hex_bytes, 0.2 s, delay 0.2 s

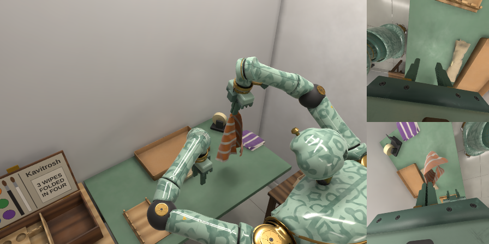R 173 699 907, -12 98 17, 41 21 -89, 2. L 29 916 760, 1 100 1, -57 0 82, 40. Base. Camera 1087, -2 64 77, 100 4 0

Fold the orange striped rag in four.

800800800800800800FFF800800800800800800A22800800800
